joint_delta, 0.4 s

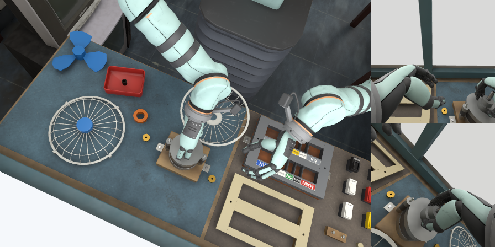R joints 90 26 -107 90 65 -71 129, 512 -17 112, 0 0 -100, 100 -5 0, 28, tips 13 18 104, 20 58 106, 5 59 105. L joints 23 38 -30 116 39 -67 106, 504 124 181, 25 -65 -71, -94 -35 0, 32, tips 13 -17 104, 20 -62 105, 5 -62 105. Torso joints 299. Base. Camera 714 -15 756, -38 -5 -93, -38 92 11

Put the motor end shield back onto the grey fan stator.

R499500500500499500500516t500491500i500510500m500509500 Lt500500500i500500500m500500500 B500500500
